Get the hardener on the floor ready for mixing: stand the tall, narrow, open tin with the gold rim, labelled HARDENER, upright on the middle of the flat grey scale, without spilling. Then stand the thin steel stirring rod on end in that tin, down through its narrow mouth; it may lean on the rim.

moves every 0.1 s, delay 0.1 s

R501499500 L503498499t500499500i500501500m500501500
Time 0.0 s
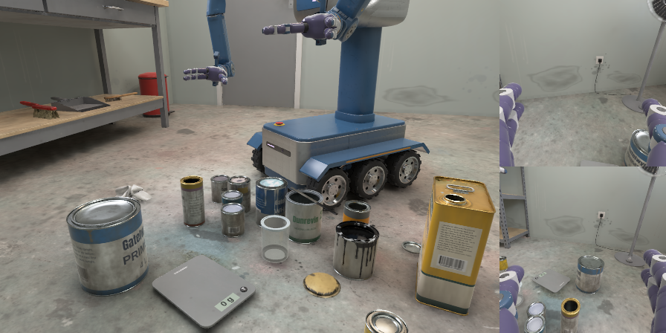C520 R457526561476507403404484522126t500425646i512574647m488574647e470440619 L524492442442510419419498559126t500575645i512426647m488426647e595417466

R501499501 L500501502t500488500i500512500m500512500
L495503508500501499500
L488506515501502499500t500489500i500511500m500511500
L481510522502504498500t500492499i500510499m500510499
L474513528502507495500t500494500i500504500m500504500
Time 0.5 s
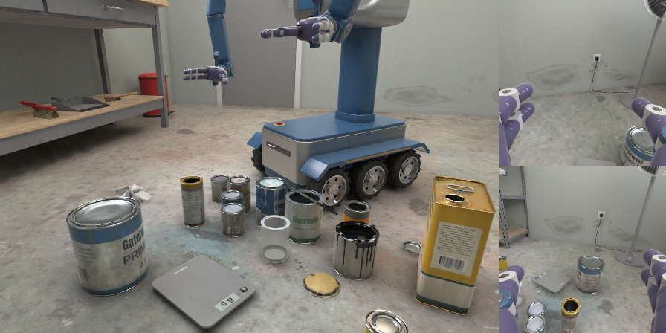C520 R457526561476508403404485522126t500425646i512574647m488574647e470440619 L519494447440511421420498560107t500563646i512439647m488439647e582414469

L470515533503511492500t500495500i500504500m500504500
L468517536505513491500t500502501i500503501m500503501
L467517537506514490500t500493502i500511501m500511501
L466517536505515490500t500498500i500502500m500502500
L466517536505515491500t500492500i500505500m500505500
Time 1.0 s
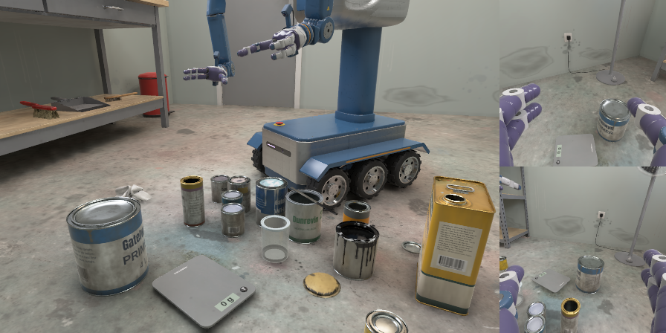C520 R457526561476508403404485522126t500425646i512574647m488574647e470440619 L500505467426528439437504578089t500555647i512449647m488449647e546408491

L466517536505515490500t500485499i500509500m500509500
L465517537506515490500t500502499i500497499m500497499
L466517537506515490500
L466517536505514491500
L466517535505514491500
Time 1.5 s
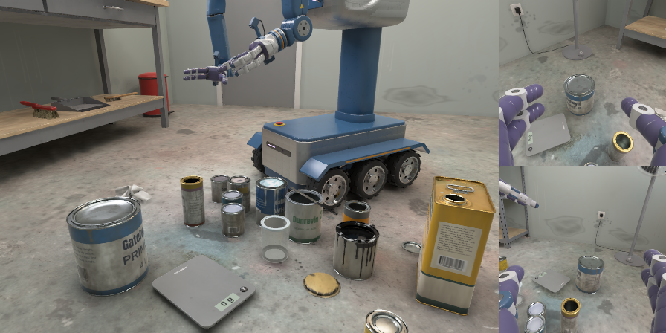C520 R457526561476508403404485522126t500425646i512574647m488574647e470440619 L483514485420545460458506591089t500554646i512448647m488448647e534407508

L466519535506515490500i500498500m500498500
L465521534506515490500
L466524532505515491500
L469525528504512492500
L473526521504509494500
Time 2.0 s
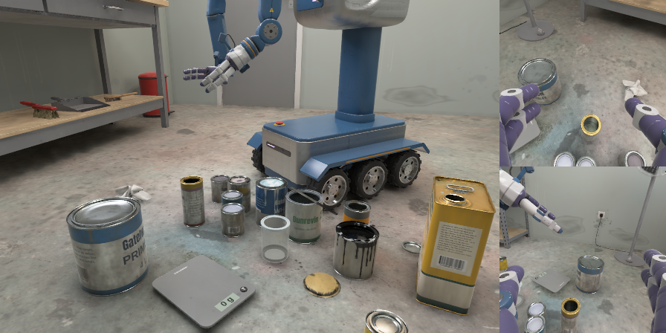C520 R457526561476508403404485522126t500425646i512574647m488574647e470440619 L464527503422561485483502599094t500556646i512445646m488445646e526410523

L480523513
L488518506501502499500
L494511503
hold
hold
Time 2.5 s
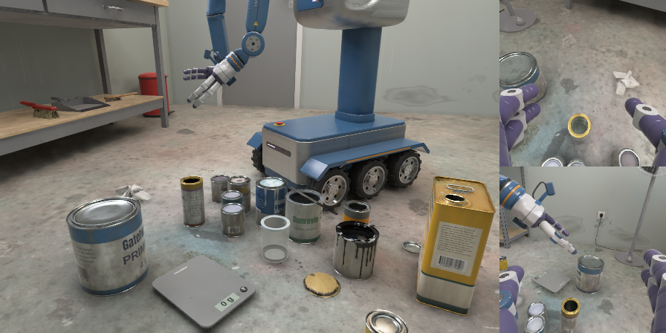C520 R457526561476508403404485522126t500425646i512574647m488574647e470440619 L456537508424565492489500599094t500556646i512445646m488445646e523420525

hold
hold
hold
L502498501
hold
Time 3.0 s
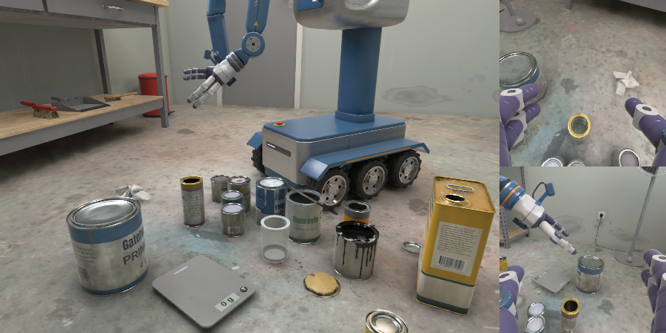C520 R457526561476508403404485522126t500425646i512574647m488574647e470440619 L456537508424564492489500599094t500556646i512445646m488445646e523420525

hold
hold
hold
R501502500 L501502501
R501507500e501514497 L501506501e499518494
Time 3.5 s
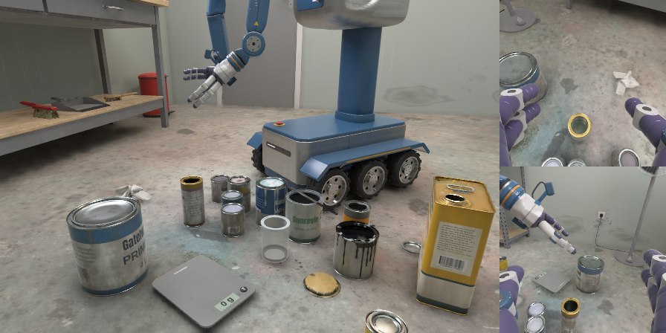C520 R457526561476508403404485522126t500425646i512574647m488574647e470440619 L456537508424564492489500599094t500556646i512445646m488445646e523420525

R501512501e501520498 L501512501e500523495
R501516501e501524498 L501516501e500528495
R501520500e501528497 L500520501e499531494
R501521500e502529497 L500521501e499532494
R500519501e501526498 L501519501e500530495
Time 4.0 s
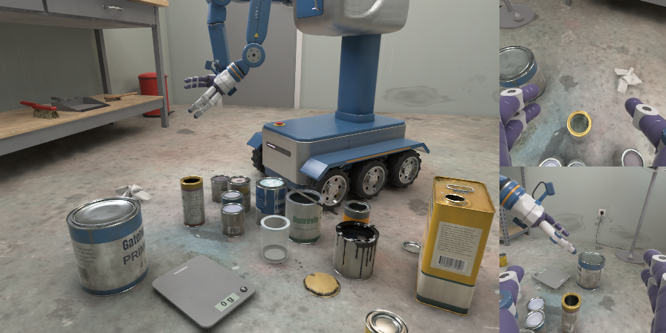C520 R457535561477507403404485522126t500425646i512574647m488574647e470448619 L456545508424564492489500599094t500556646i512445646m488445646e523428525

R501518501e501525498 L502517501e500529495
R501517501e501525498 L501516501e500528495
R501515500e501522498 L501514501e500526495
R501515500e501522498 L501515501e500527495
R501516500e501523498 L501516501e500528495
